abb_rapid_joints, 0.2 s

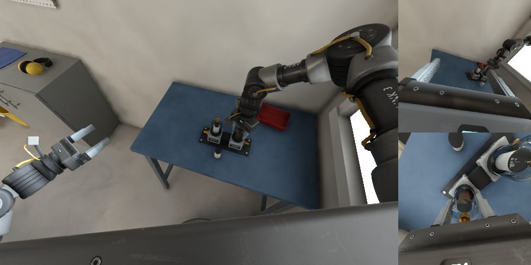R joints 91 23 -129 89 -51 1 -148, 535 -233 110, 0 0 -100, 83 56 0, 52. L joints -14 35 20 119 -48 10 -124, 459 303 283, 71 -70 -7, -67 -70 24, 110. Torso joints 872. Camera 121 -7 755, 55 -5 -83, -9 -100 0
T_ROB_R: MoveAbsJ [90.6,22.6,-129.3,88.5,-51.0,1.3,-148.1], vmax, fine, tool0;
T_ROB_R: g_MoveTo 52.5;
T_ROB_L: MoveAbsJ [-14.0,34.5,19.8,119.3,-47.5,10.4,-123.9], vmax, fine, tool0;
T_ROB_L: g_MoveTo 110.0;
Set_torso [871.7];

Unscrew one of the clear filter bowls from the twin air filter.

T_ROB_R: MoveAbsJ [89.2,23.4,-126.3,88.1,-53.4,0.3,-134.8], vmax, fine, tool0;
T_ROB_R: g_MoveTo 63.5;
